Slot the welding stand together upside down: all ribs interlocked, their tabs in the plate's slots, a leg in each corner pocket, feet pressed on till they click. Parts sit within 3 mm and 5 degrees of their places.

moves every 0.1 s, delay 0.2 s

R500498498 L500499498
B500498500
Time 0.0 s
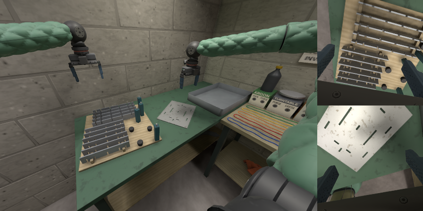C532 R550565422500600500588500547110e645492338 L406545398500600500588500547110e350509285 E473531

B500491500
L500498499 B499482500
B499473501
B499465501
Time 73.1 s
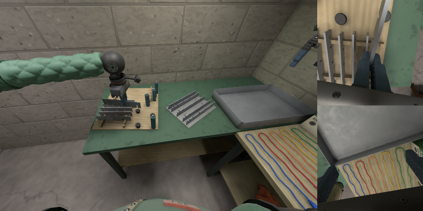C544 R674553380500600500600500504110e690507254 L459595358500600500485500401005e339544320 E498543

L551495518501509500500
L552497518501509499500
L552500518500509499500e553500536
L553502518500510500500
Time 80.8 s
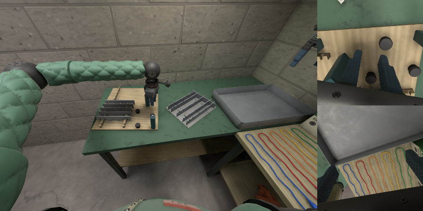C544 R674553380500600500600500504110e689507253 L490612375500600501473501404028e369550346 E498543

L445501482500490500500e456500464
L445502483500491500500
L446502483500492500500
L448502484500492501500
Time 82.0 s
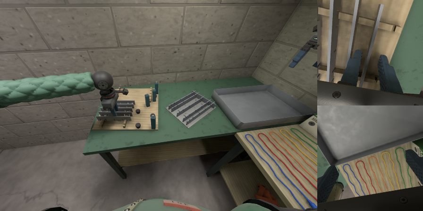C544 R675554380500600500600500504110e690507254 L438616359500600500501500400028e325553302 E498543

hold
hold
L499505499
L499513499
L499520499
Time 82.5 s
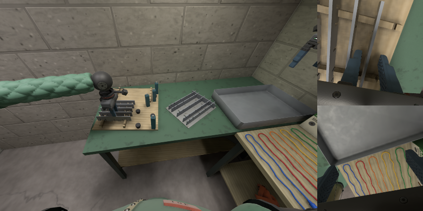C544 R674553380500600500600500504110e690507254 L437617359500600500501500400028e325553301 E498543

L499523499
L499520499
L499515498
hold
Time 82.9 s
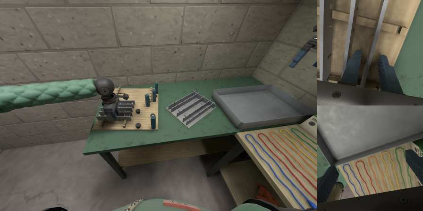C544 R674553380500600500600500504110e690507254 L437625359500600500501500400028e325556302 E498543

L499501499
hold
hold
L499499499500500500472
hold
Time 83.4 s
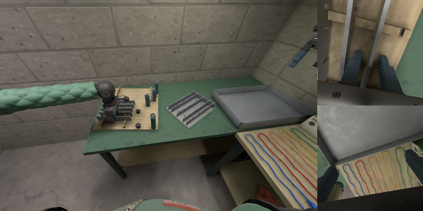C544 R674554380500600500600500504110e690507254 L437628359500600500501500400028e325558302 E498543

hold
hold
L500499499
hold
hold
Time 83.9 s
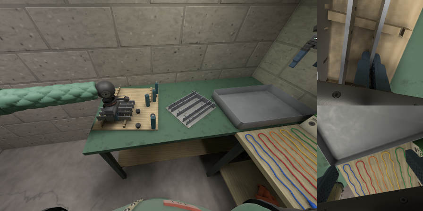C544 R674553380500600500600500504110e690507254 L437628359500600500501500400005e325558302 E498543

hold
L499489499
L499478499e501489503
L501468499
L503462500500502500500
L506463502500503500500
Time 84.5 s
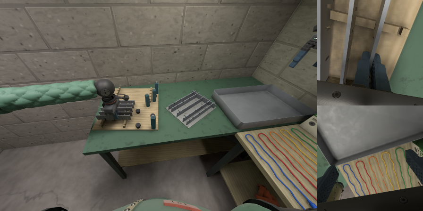C544 R675553380500600500600500504110e690507254 L437622359500600500501500400005e325554301 E498543

L510465503500504500500
L514469504500504500500
L518471505500504500500
L522475506500504500500e519488526
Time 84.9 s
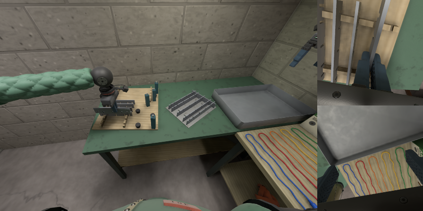C544 R675553380500600500600500504110e690507254 L440610360500600500497500400005e327550304 E498543

L526476506500505500500e522488529
L530480507500506500500e526489532
L534482509500506500500
L537485510500506500500
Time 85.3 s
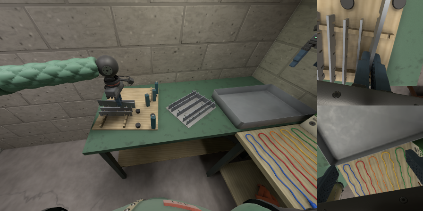C544 R675553380500600500600500504110e690507254 L449600362500600500491500400005e333545313 E498543

L540488511500507500500
L544490512501508500500
L547492513501509500500e544496539
L552495514500510500500e548497540
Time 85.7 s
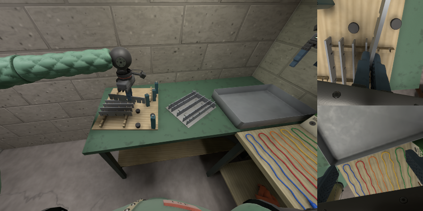C544 R674553380500600500600500504110e690507254 L464594367500600499482499402005e345542326 E498543

L554498515500510500500e553498539
L556500515501510500500e554501537
L555501515501511499500e554502533
L555502515501511499500e557504531
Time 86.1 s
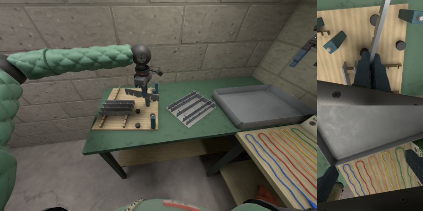C544 R674553380500600500600500504110e689507253 L488593374499600499467499406005e368540345 E498543

L553504515500511500500e557506528
L554505515500511500500e559506526
L555507515501511500500e560505523
L554507515501511499500e557507519
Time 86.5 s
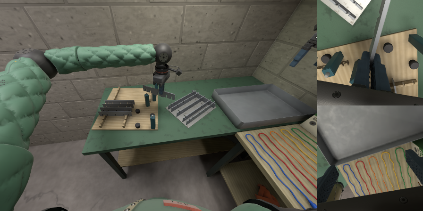C544 R674553379500600500600500504110e689507253 L511595381500600499452499412005e390541357 E498543

L554507515501510499500e560507517
L553507515501510500500
L553507515501510500500
L552510515501509500500
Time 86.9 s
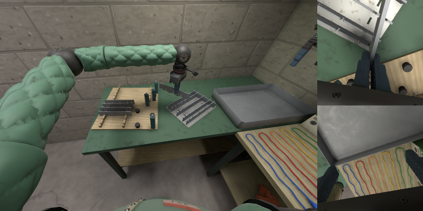C544 R674552379500600500600500504110e689506253 L531598387500600499441499419005e406542362 E498543

L554511516500509499500e564511507
L554512515500509500500e564511504
L551513515501508500500e563511501
L547515513501507499500e558513499
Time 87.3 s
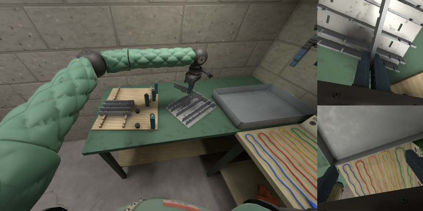C544 R673553379500600500600500504110e689506253 L553603393500600499430499428005e429546366 E498543

L542518512501506499500e553514497
L532516510501504499500
L522517507501503500500
L511514505
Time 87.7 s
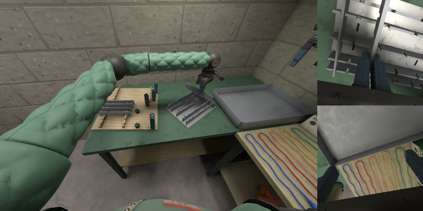C544 R673553379500600500600500504110e688506253 L575611400500600499422499437005e454550366 E498543

L505510502
L500504500
hold
hold
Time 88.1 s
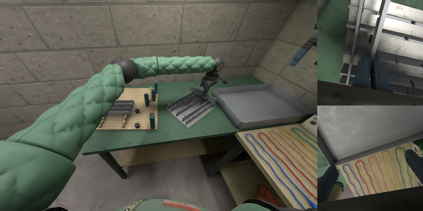C544 R673552379500600500600500504110e688506253 L580616402500600499421499438005e458553365 E498543

hold
L499503499
L499508499
L498510499
L499509499501500500500
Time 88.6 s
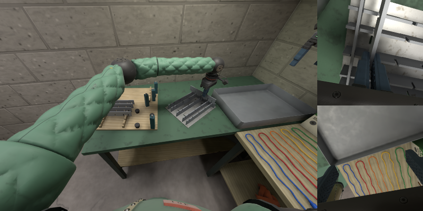C544 R673552379500600500600500504110e688506253 L580618402500600500421500438005e459554365 E498543

L499509499
L499509499
L498510499
L499511499
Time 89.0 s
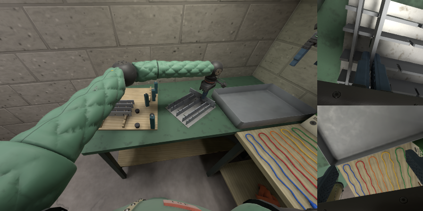C544 R673552379500600500600500504110e688506253 L580623402500600500421500438005e459557365 E498543

L500510500
L501509500e511508497
L501504500e512503498
L500501500
